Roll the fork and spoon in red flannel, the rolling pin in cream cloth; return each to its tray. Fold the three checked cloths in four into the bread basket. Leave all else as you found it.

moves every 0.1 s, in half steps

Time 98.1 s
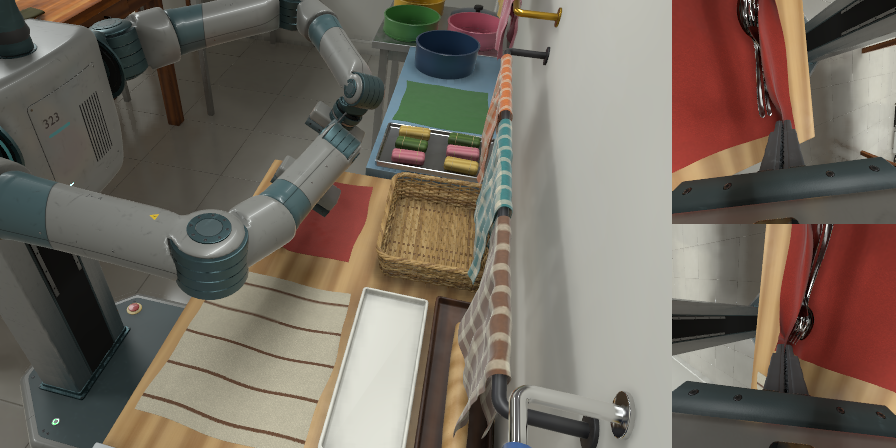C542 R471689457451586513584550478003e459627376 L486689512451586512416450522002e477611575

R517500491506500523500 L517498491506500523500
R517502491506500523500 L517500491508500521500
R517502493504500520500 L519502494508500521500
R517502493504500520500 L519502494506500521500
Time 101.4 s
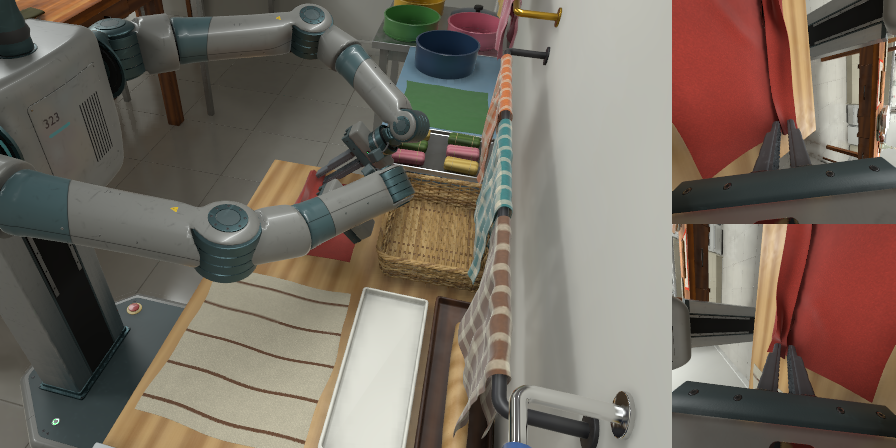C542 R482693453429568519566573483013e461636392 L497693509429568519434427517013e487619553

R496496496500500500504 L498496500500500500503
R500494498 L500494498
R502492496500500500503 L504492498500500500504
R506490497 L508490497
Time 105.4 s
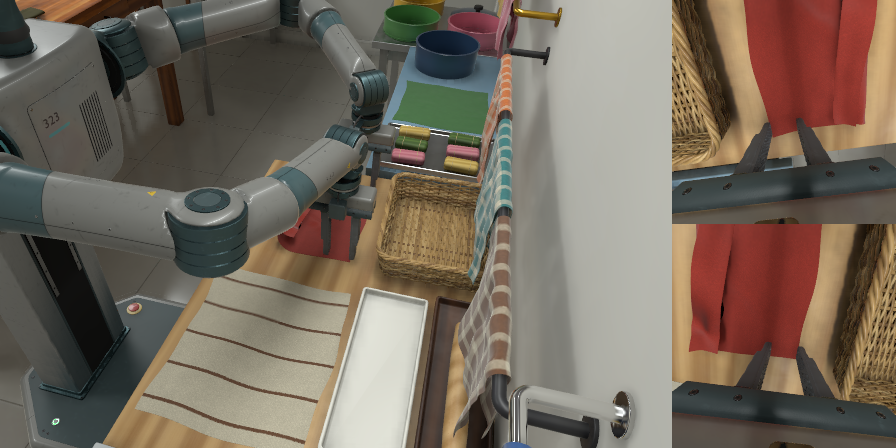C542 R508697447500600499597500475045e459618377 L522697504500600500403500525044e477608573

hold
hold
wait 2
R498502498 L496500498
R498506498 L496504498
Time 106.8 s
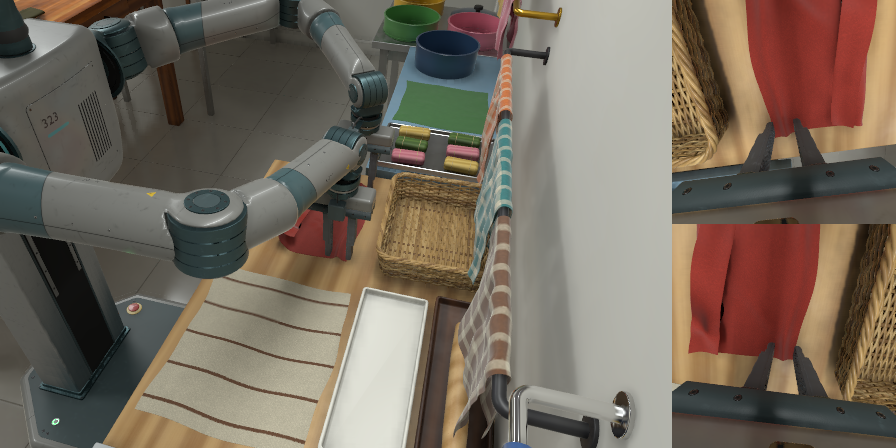C542 R507698447500600500597500475031e460619378 L521698504500600500403500525031e477609574

R490504501 L492504501
R490504501500500500494 L492504501500500498495
L490504501
R492504499500500500497 L490504501500500500495
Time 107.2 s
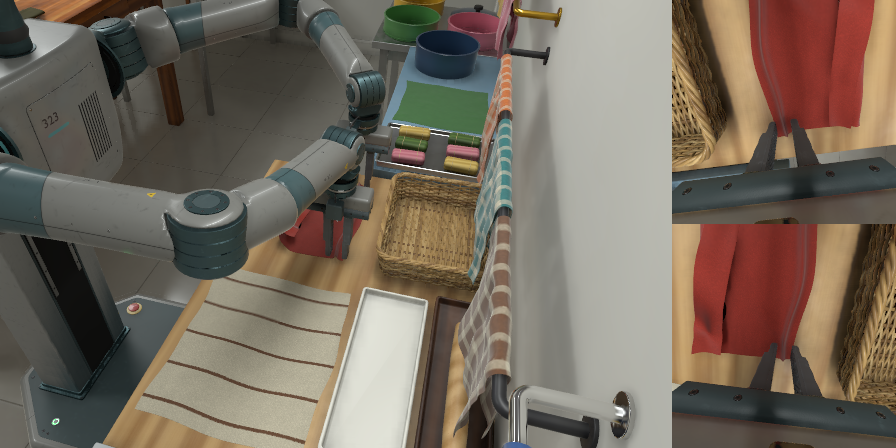C542 R506698447500600500597500474022e459619377 L520698504501600500403501525021e477609574

R490504499 L490504503
R490504499500500500495 L492504501502500500497
R490504501 L492504503
R492504499500500500495 L492504501500500500494
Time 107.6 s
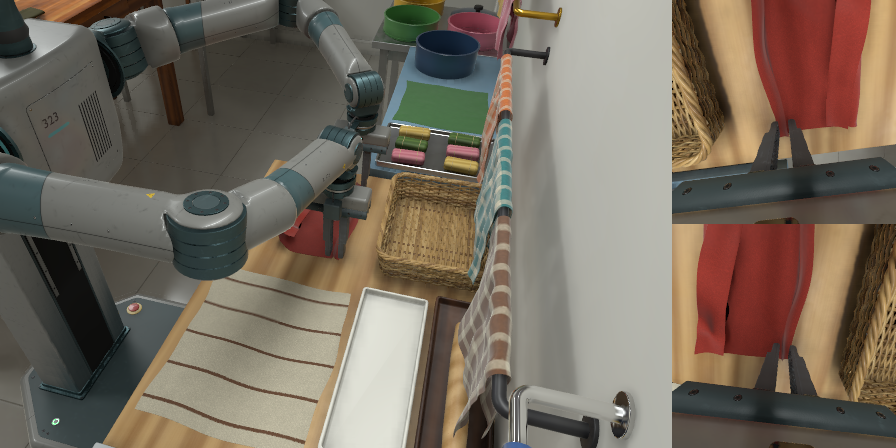C542 R505698447500600500597500474017e459619377 L520698504501600500403500525017e477609575

R492504499 L490504503500500500500
R492504499500500500497 L492504503500500500497
R490504501 L492506503
R490506501500500500497 L492504501500500500497
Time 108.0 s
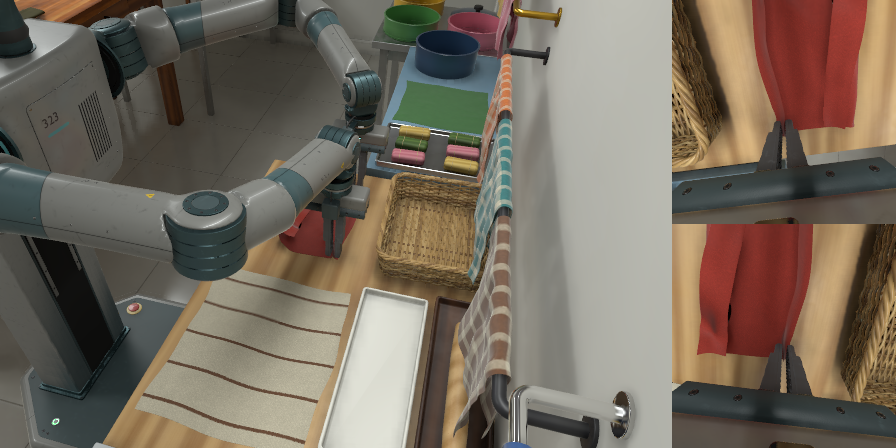C542 R504698448500600500597500474003e459619376 L519698504501600500403501526002e476609575

R490504499 L490504503
R490504499 L490506503
L490506503
R492506499
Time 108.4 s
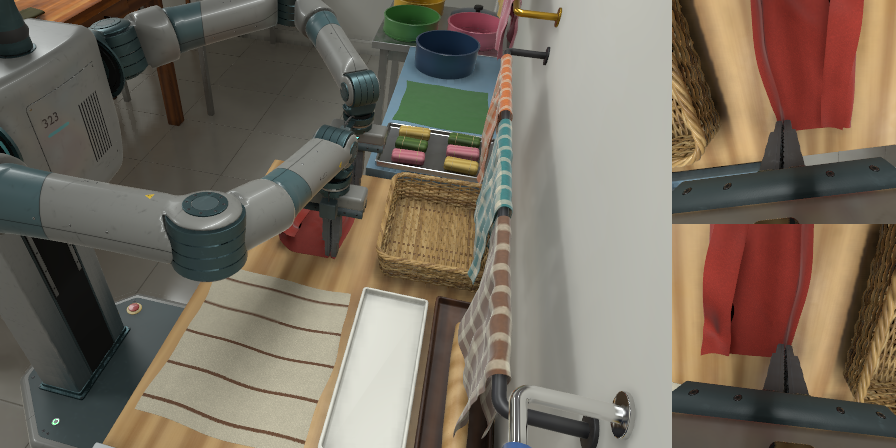C542 R503698448501600500597499474003e459619376 L518698505501600500403501526002e476609576

L492504501
R494504499
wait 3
L496504502
R494502497 L496502502
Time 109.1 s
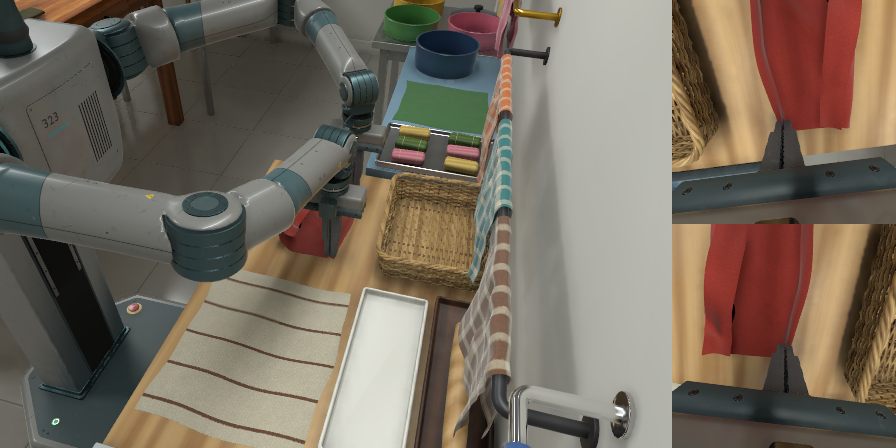C542 R503698448500600500597499474003e459619376 L517698505501600500403501526002e476609577

R494500497 L496500502
R492496497 L496498502
R492492499 L494492501
R490484499500500498500 L492486501500500498500
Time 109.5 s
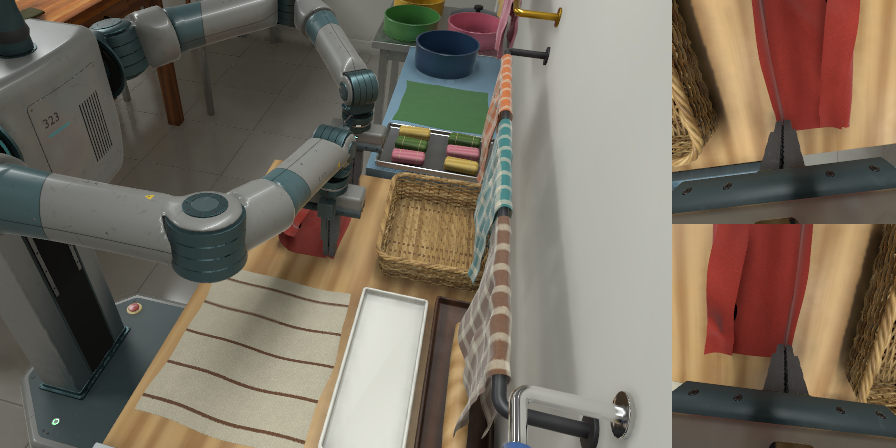C542 R502698448500600500597500474002e459618376 L517698505500600500403500526002e475609577

R488478501498500496500 L488476501500500496500
R486472501499500494500 L486470503499500494500
R484470503499500494500 L484468503499500494500
R482470502499500494500 L484470505499500494500
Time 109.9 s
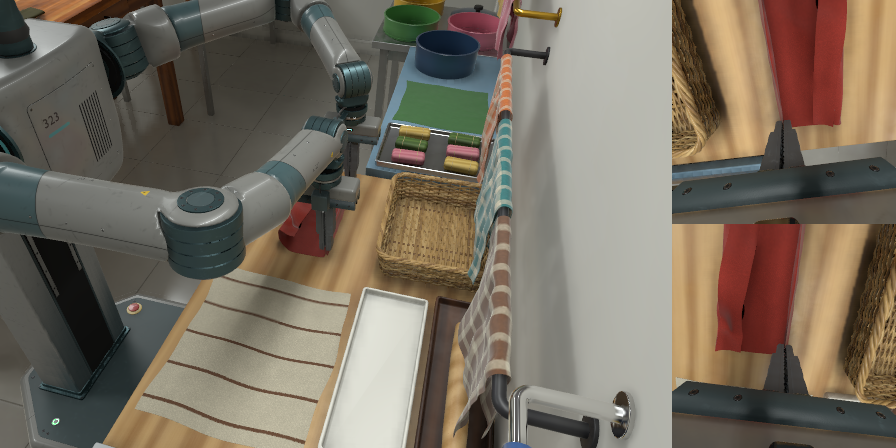C542 R500693448504600499597496474002e459616374 L515693506504600499403504526002e473607580

R480472502499500494500 L482472504499500492500
R480474502499500492500 L480474504499500492500
R480474504497500492500 L478474504499500492500
R475474506497500490500 L476474504499500492500
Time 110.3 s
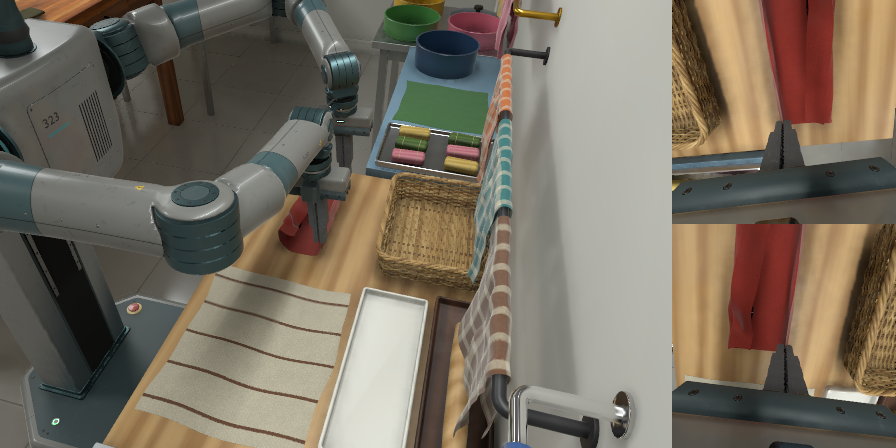C542 R497689449508600498596491474002e458612373 L511689506509600498404509526002e471606583

R473476506497500490500 L473476506497500490500
R471478505497500490500 L471478505497500490500
R471482505497500490500 L471480505497500490500
R471486505497500490500 L471484505497500490500
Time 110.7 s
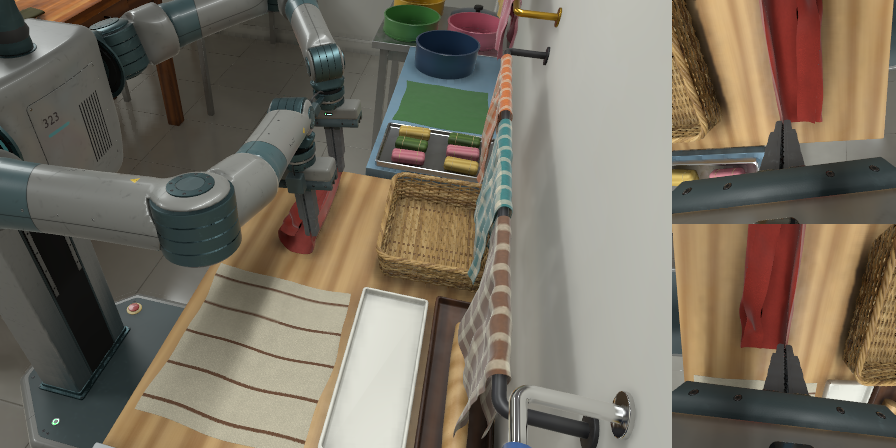C542 R492685450515599496596484475002e458608373 L507685508515599496404515525002e467605588

R471490505497500490500 L471490505497500490500
R471494505497500490500e500486504 L469494505497500490500
R467496507497500490500e499486506 L469496507499500490500e482500522
R467498507497500490500e501488508 L467498507499500490500e482502520
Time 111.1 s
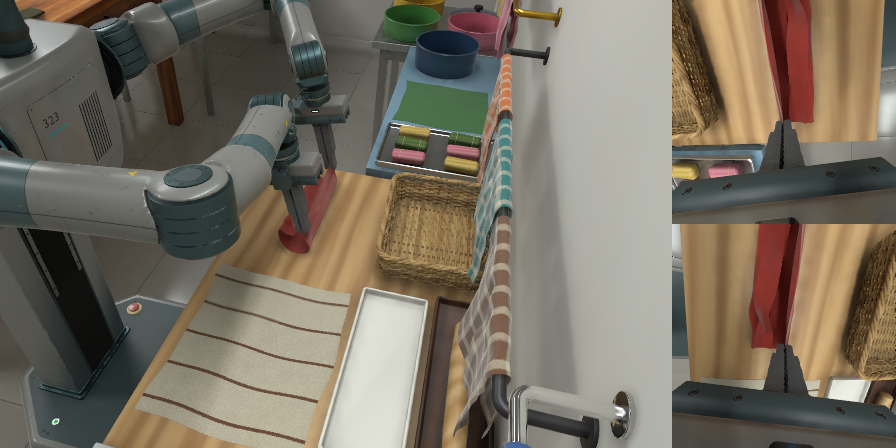C542 R488685452521597494594478475002e458606373 L502685509521598495406522525002e463606592

R465498507497500490500e501490508 L467496509497500490500e478502524
R467496507497500490500 L465498507497500490500
R467496507497500490500 L467498507497500488500
R469496507497500490500 L467498507497500488500
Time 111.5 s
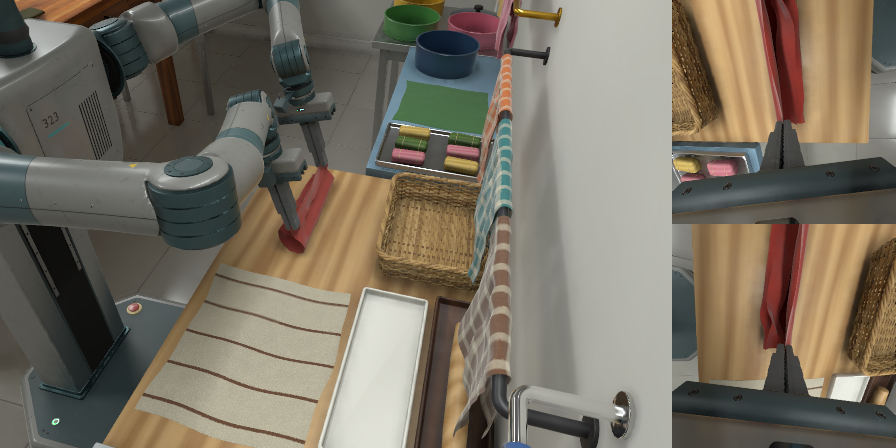C542 R482684453528596492593471475002e458604375 L497685510528596493407529525002e459606596

R469500505497500490500 L471498505497500488500
R471502505497500488500 L471500505497500490500
R473506506497500488500 L473504506497500490500
R475508506497500488500 L475508506497500490500
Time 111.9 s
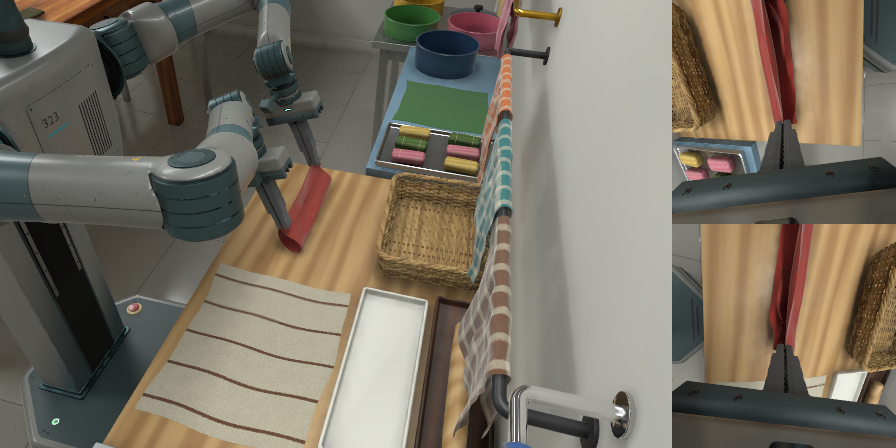C542 R478685454534594491591465476002e458603378 L493685512534594491409535524002e456608600

R475510506497500490500 L478510504497500490500
R476512504497500490500 L482510502499500490500
R484508503
R490504499
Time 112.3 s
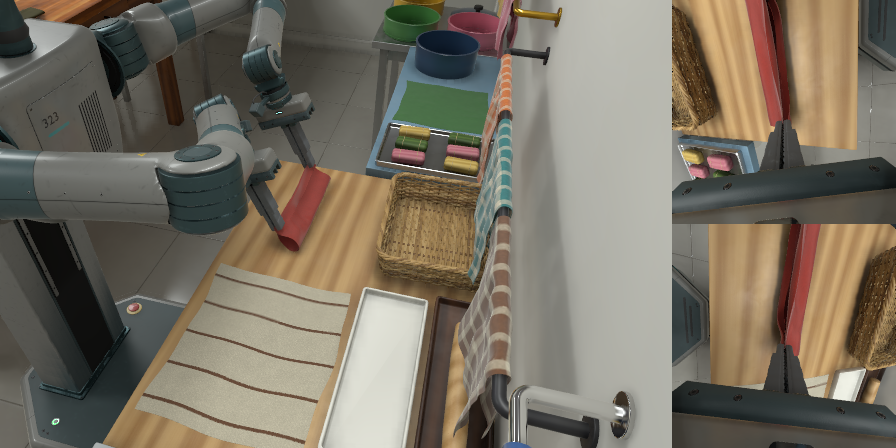C542 R475687455540591489588459476002e459603381 L490687512539592490412540523002e454611602

R496500500500500498500
hold
hold
hold
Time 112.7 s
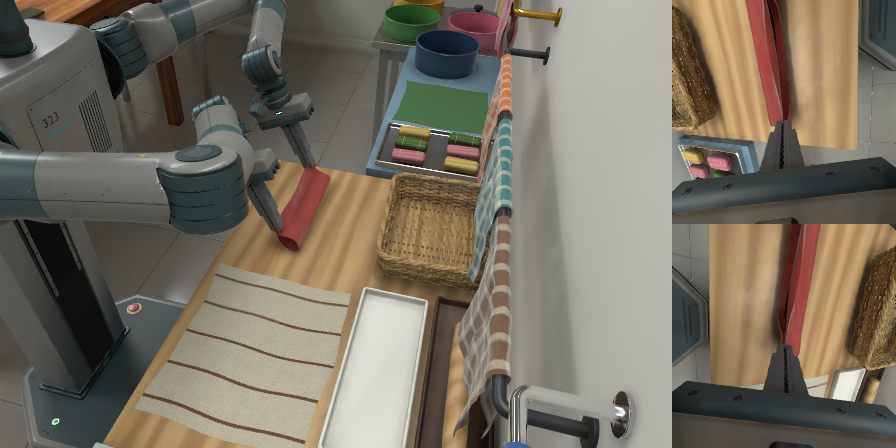C542 R475687455540591489588459477002e459604382 L490687512539592490412540524002e454611602

hold
R498500498
Re502496502 L498500500e500492500
Re502492502 Le502488500
Re504490504 Le504484498
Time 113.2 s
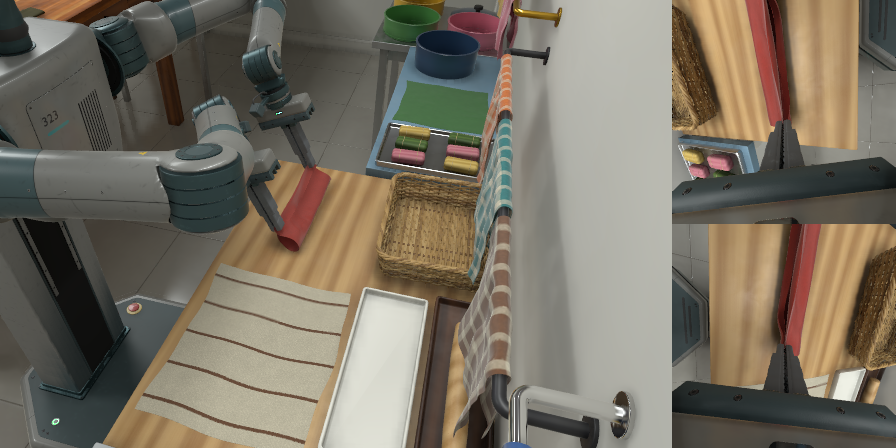C542 R475687455540591489588459477002e459603382 L490687512539592490412540524002e454610602

Re504492502 Le506482499
Re506490503 Le506480497
Re504492504 Le508476497
Re504490504 Le509476495
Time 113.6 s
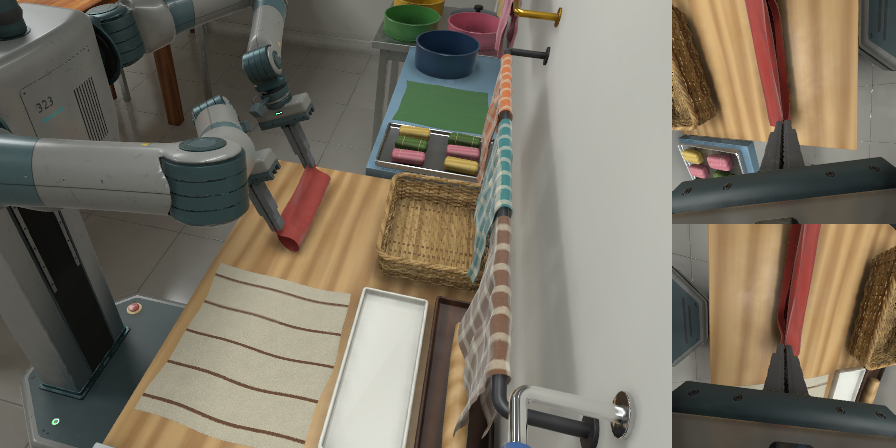C542 R475687455540591489588459477002e460601383 L490687512539592490412540523002e455606601

Re504490504 Le507474495
Re504490504 Le507476495
Re504488504 Le509476495
Re502486504 L496498498e509472493
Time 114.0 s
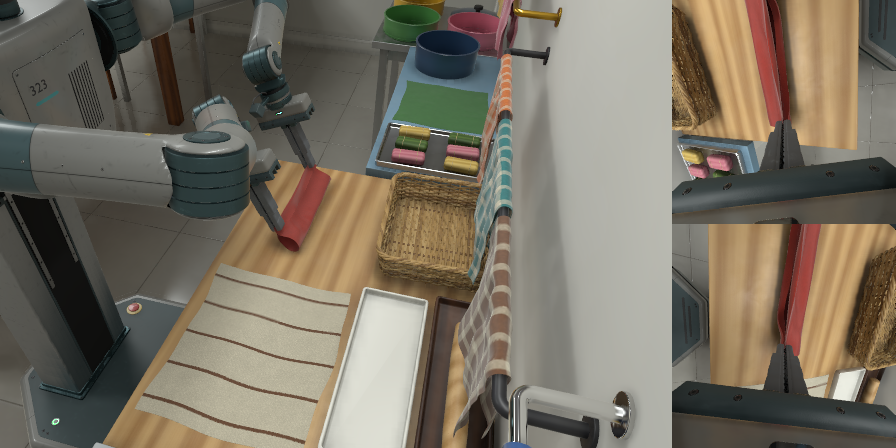C542 R475687455540591489588459477002e461599383 L490687512539592490411540523002e456602600

Re502488504 Le509474493
Re501488506 Le507472491
Re499488506 Le509470491
Re499488506 Le509474493
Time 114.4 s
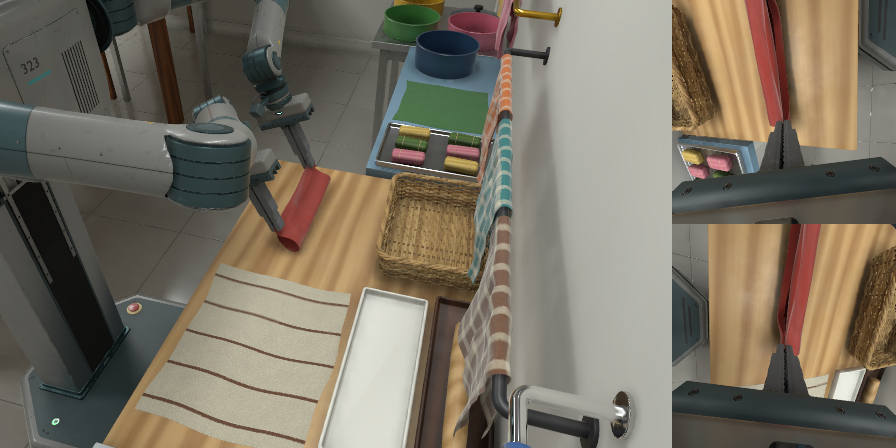C542 R475687455540591489588459477002e461596384 L490687512539592490412540524002e458597598

Re500490504 Le507480495
Re500492502 L498496498e504484496
R498496498 Le505488494
R496496498
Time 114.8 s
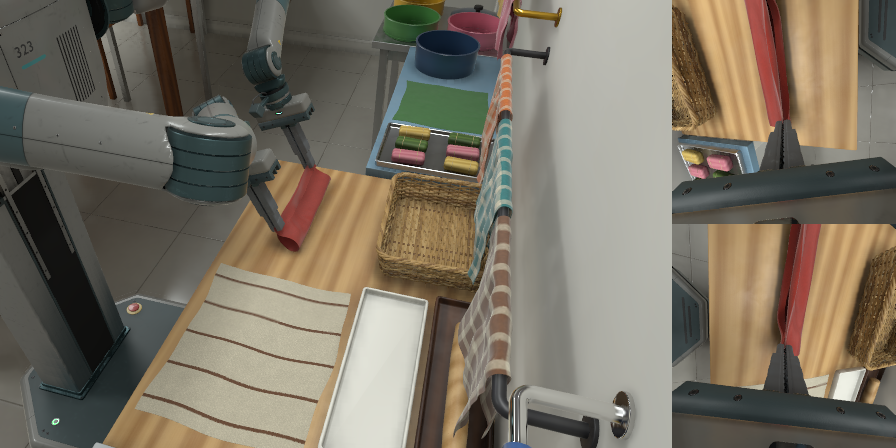C542 R475687455540591489588459477002e461595385 L490687512539592490412540523002e459594597

hold
L498496500
hold
hold
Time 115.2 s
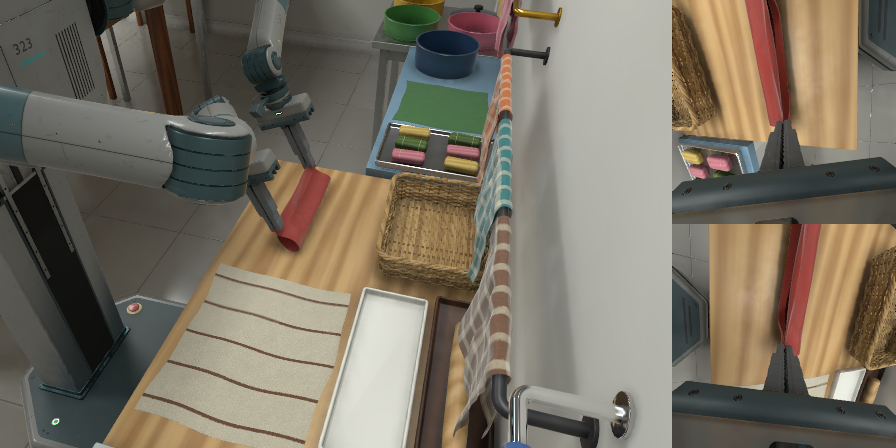C542 R475687455540591489588459477002e461594385 L490687512539592490411540524002e459594597

hold
R496498500499500494500 L494500499499500494500
R492500499497500488500 L490502501495500488500
R488502503496498482500 L486504503494500479500
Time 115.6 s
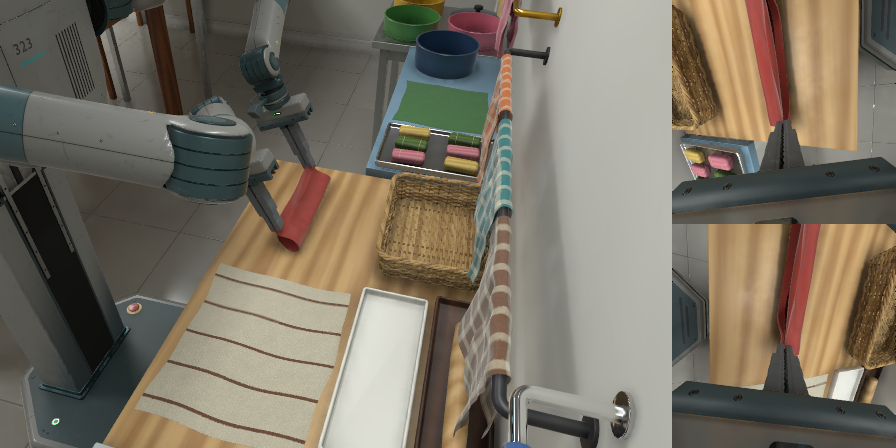C542 R474687455543590489587456477002e461595386 L489687512542590489413543523002e458595598

R488504503494498477500 L482504502492500475500
R486506503494500475500 L482506502492500475500
R486506501494500475500 L484506503492500475500
R488508501494500477500 L486508501494500475500
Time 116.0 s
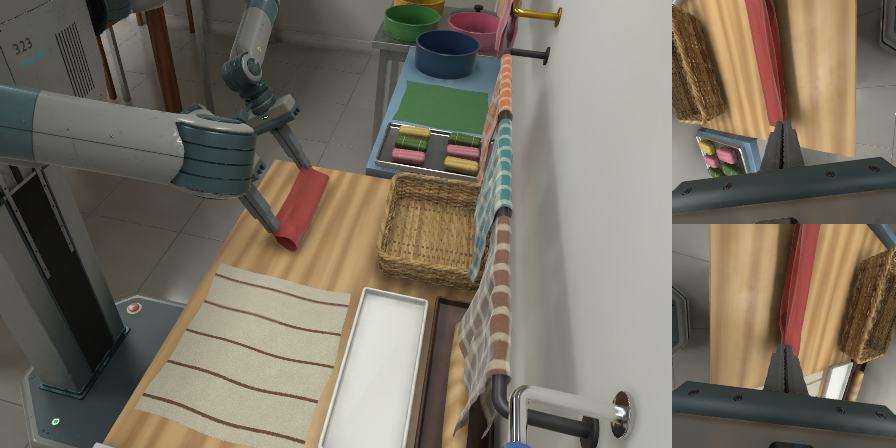C542 R472689456554583486580444479002e461598392 L487689513554583486420556521002e454600601

R488510501492500477500 L488510501494500475500
R488512501492500475500 L488512501494500475500e490534501
R488514501494500475500 L488512501492500475500
R490514501494500477500 L488512501494500475500
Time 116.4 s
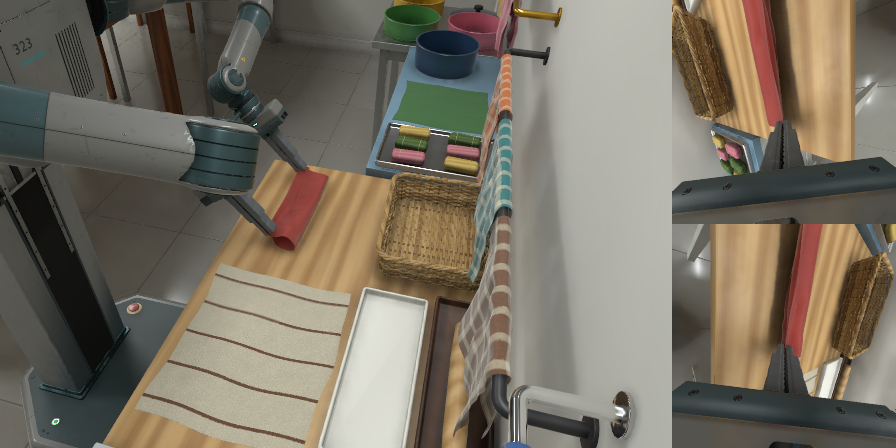C542 R471691456564575483573434481002e461604400 L485691514564575483428566519002e452607601

R490514501494500479500 L490512499494500477500
R490512501496500482500 L492510499496500482500
R492508501497500486500 L492508499497500488500
R494504499 L494504499497500492500
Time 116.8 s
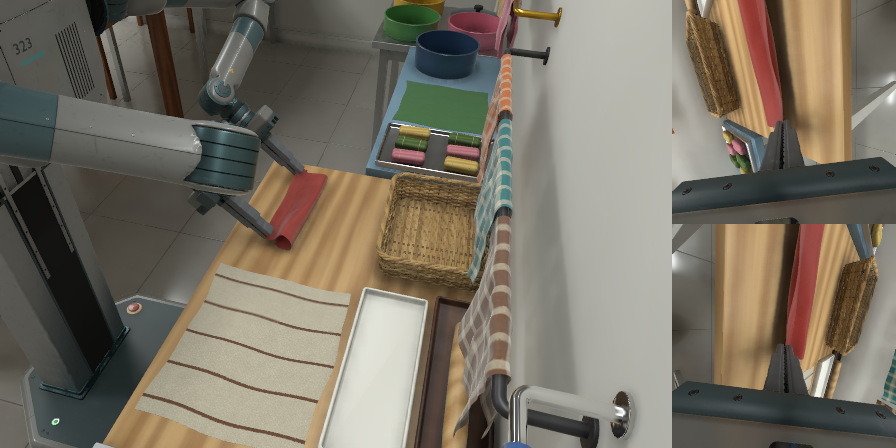C542 R469693457573565481563424484002e460609407 L484693514573565481437576516002e450613601

L496500498498500496500
hold
hold
hold
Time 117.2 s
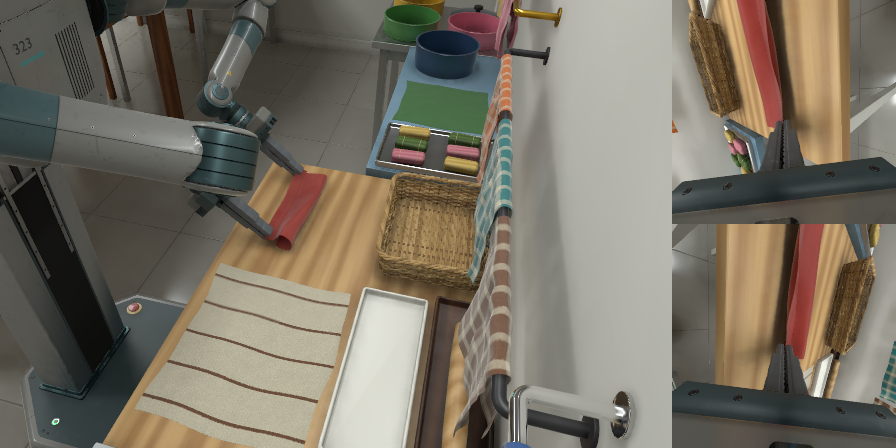C542 R469694457574564481562423484002e460610407 L484694514574564480438577516002e450614601

hold
L498498500
hold
L500498500
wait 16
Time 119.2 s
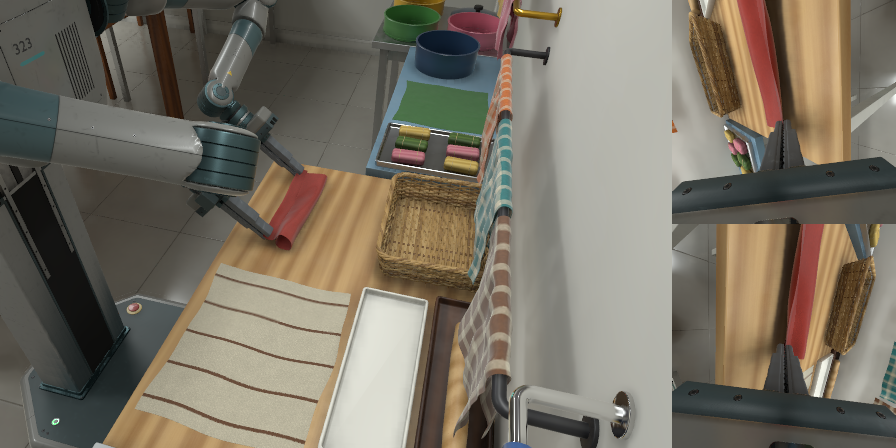C542 R469694457574564481562423484002e460610407 L484694514574564480438577516002e449613601

R498500498 L494500499502500502500
R498502498 L492500499501500506500
R496504498 L490502501503500508500
R496504500e499498508 L490502501503500510500
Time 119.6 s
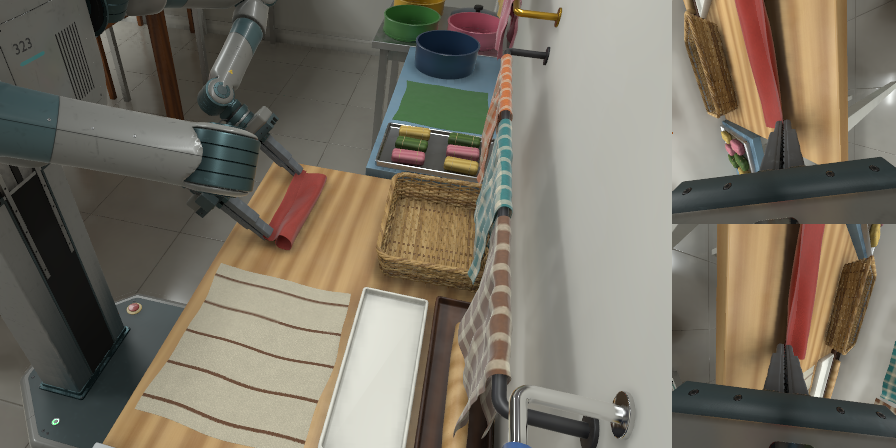C542 R469694457574564481562423484002e460610407 L483694514573566481436575516002e450613601

L490504501503500510500
R498502500 L492502501503500508500
L494502501501500506500
hold
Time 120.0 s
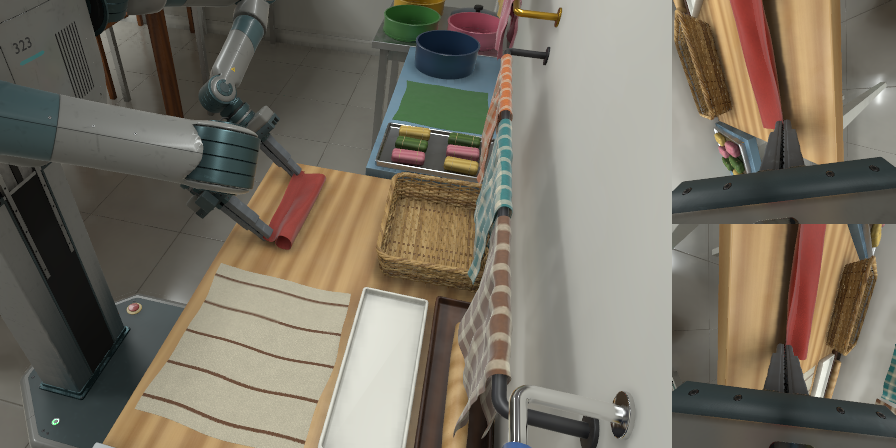C542 R469695457574564481562423484002e460610408 L482695514569570482432571518002e450611601

hold
hold
R498496498500500500506 L498496500500500500506
R500496498500500500511 L500494500502500500511
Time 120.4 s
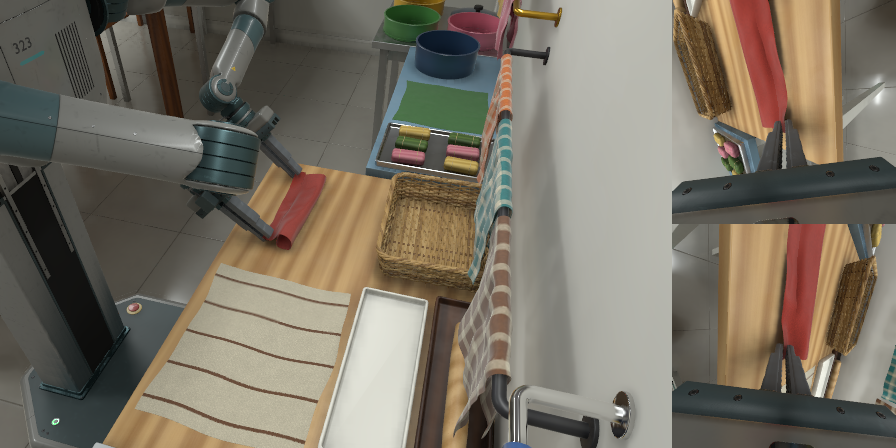C542 R469695457574564481562423484013e460610408 L482695515568571482432571518013e450611602

R500494498 L502494502502500502500
R500494498 L502494504
R496492498500500502500 L501494510500500504500
R492492499502500504503 L502494518500500502503
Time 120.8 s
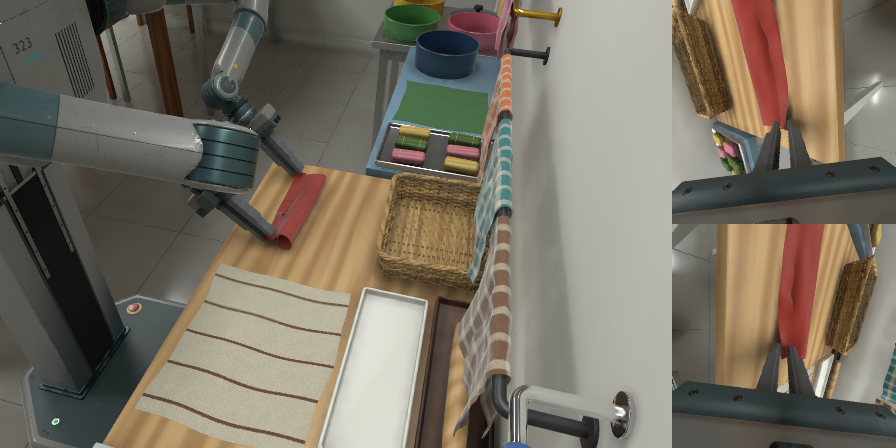C542 R469694456574565481563424484016e460609408 L483694516567572482430570518016e449609603

R486494499503500508500 L502494526502500502500
R482494498503500512500 L503496534502500502500
R482494498505500516500 L503496536502500504500
R484490501504500520506 L505494537501500506504
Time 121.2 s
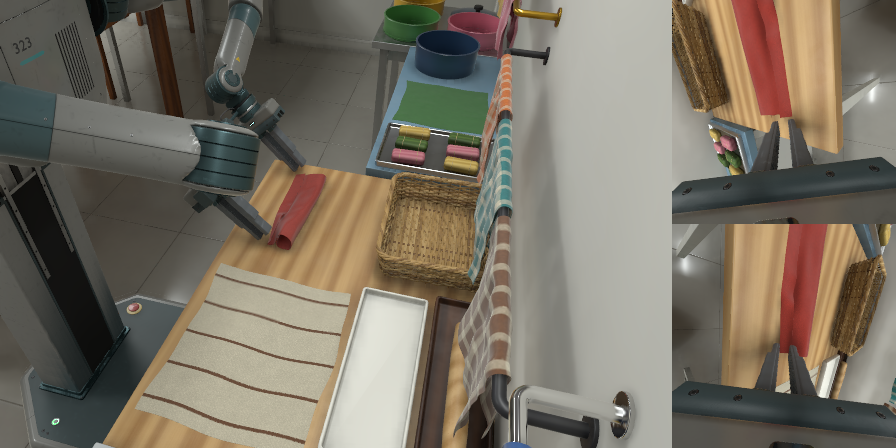C542 R467693457568571482569429482022e461608405 L483694522566573483429568519020e444605607

R488484501506500523500 L505492535503500510500
R490478503508500525505 L505488531505500514503
R493470505508500527500 L505484529506500521500
R495464508507500529507 L505480529508500527504
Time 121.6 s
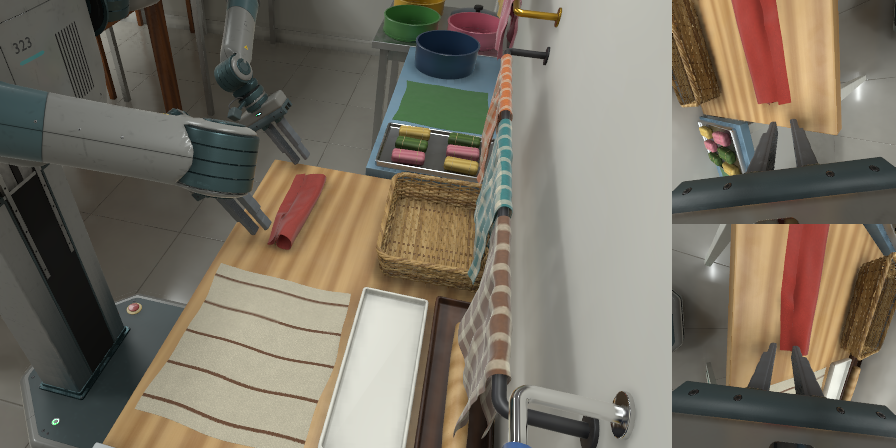C542 R465689457557581485578441480034e461603398 L485692527558580485423560520027e439600612

R497460510509500533500 L506476527509500533500
R499460512509500533506 L506472525509500537503
R499466514509500533500e500462460 L506470521509500537500e508460497
R501476516509500531506e499470470 L506470519509500535503
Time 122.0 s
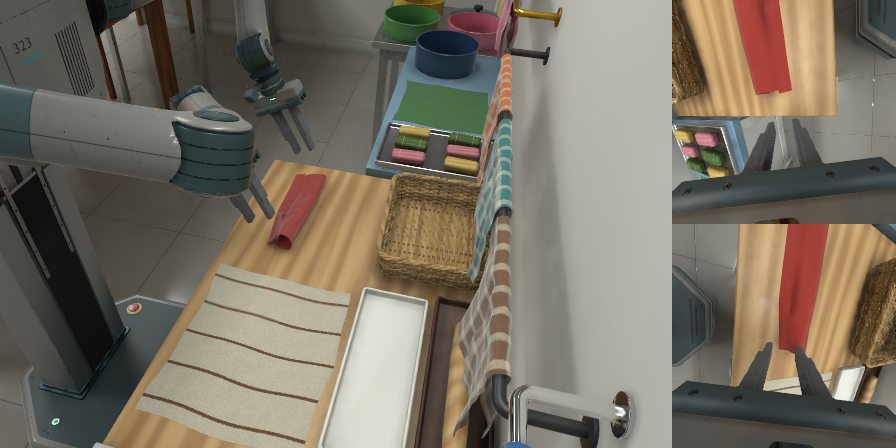C542 R465683460540591489588459477046e461596390 L486688532540591489412542523033e437593614

R506484523509500529500e498484478 L507470517509498531500
R516492528509500529506 L507470515509498531503
R527496537507500529500 L509468511507500529500
R534498545507500529506 L513468509507500529504
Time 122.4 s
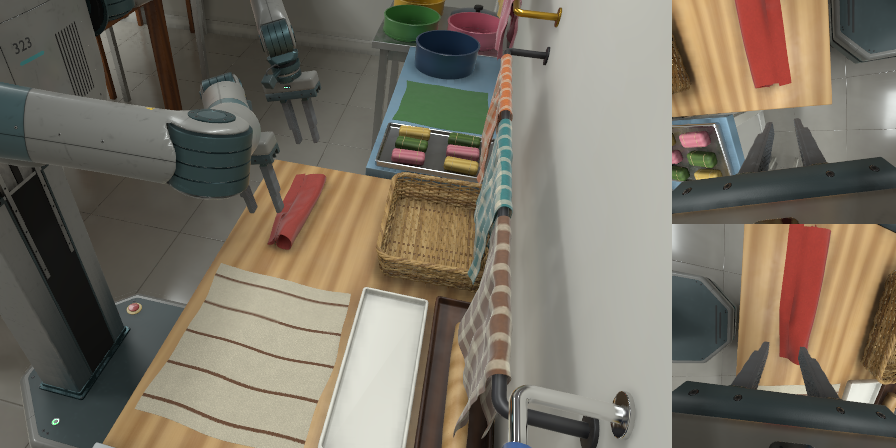C542 R469682465523597494594476476058e461594387 L488683535523597494406524524040e440588612

R541498554508500527500 L515466507508500527500
R547498556508500525505 L515466507508500527500
R549498555508500523500 L515468507508500525500
R546498550508500521503 L516470505506500523504
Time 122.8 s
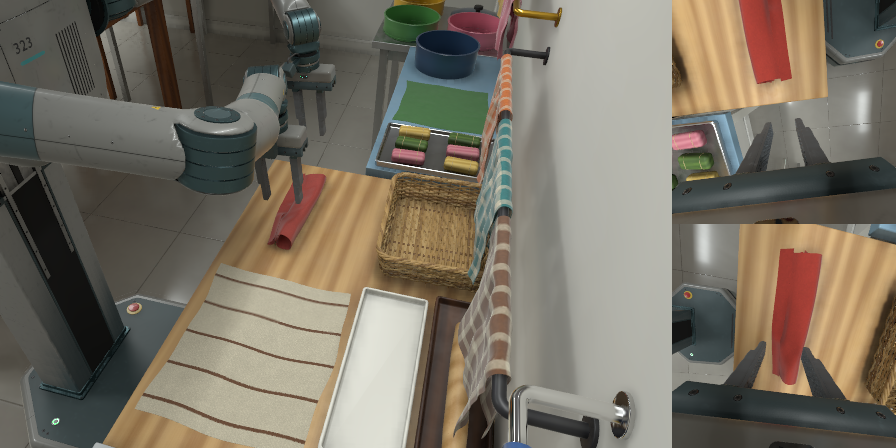C542 R477682475507600498597493475066e462596393 L491678536508600498404508525044e445584608

R538498542507500517500 L512476501505500516500
R529498533505500511500 L508480499503500512500
R518498520 L502486498
hold
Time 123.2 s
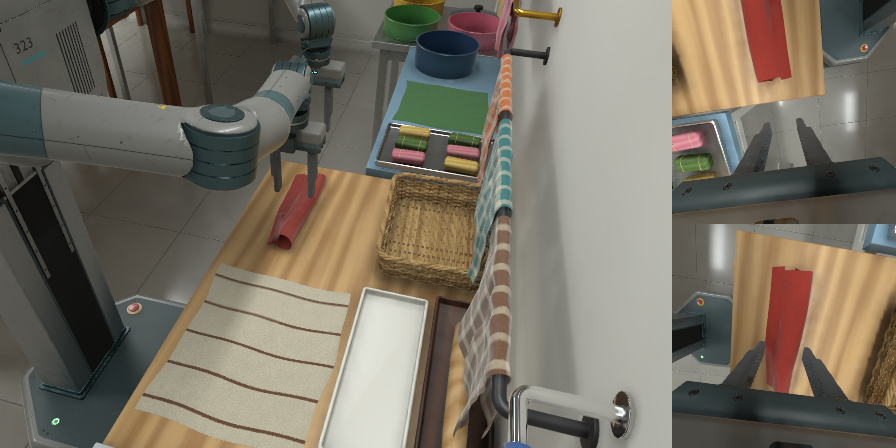C542 R482682480500600500597500475067e462599399 L493675536500600499403501525044e449582605

hold
R498496498500500500500
hold
R498498498
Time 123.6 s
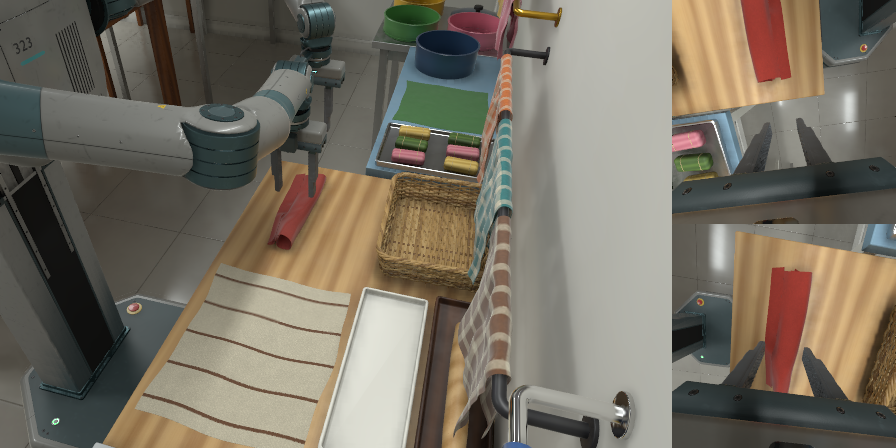C542 R483682480500600500597500475067e462599399 L493675536501600499403501525044e449582605

L498498500
hold
hold
L498498500
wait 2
R502504502503500512500 L496498500
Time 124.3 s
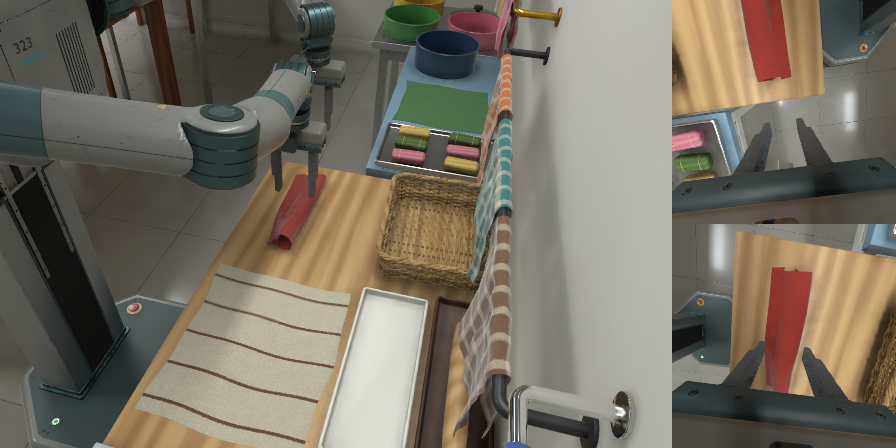C542 R483682480500600500597500475067e462599399 L493675537501600499403501525044e449582605

R506512505508500525497
R509518507511500535500
R509524507511500535500
R507524507508500527500
